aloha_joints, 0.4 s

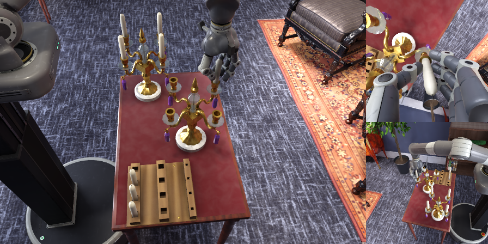R joints -38 58 -61 92 -100 -73 139, 674 -9 295, 7 3 -100, 92 38 7, 14, tips 0 -20 175, 30 13 177, 0 18 179, -30 14 177. Torso joints 970. Base. Camera 421 -699 917, 12 62 -78, 98 -17 2
[-0.660, 1.009, -1.060, 1.611, -1.753, -1.281, 2.419, 0.09, 0.000, -0.020, 0.175, 0.030, 0.013, 0.177, 0.000, 0.018, 0.179, -0.030, 0.014, 0.177, 0.970, 0.000, 0.000, 0.000]

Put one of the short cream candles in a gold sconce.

[-0.661, 1.008, -1.061, 1.614, -1.752, -1.279, 2.417, 0.07, 0.000, -0.019, 0.175, 0.030, 0.012, 0.177, 0.000, 0.017, 0.179, -0.030, 0.014, 0.177, 0.970, 0.000, 0.000, 0.000]
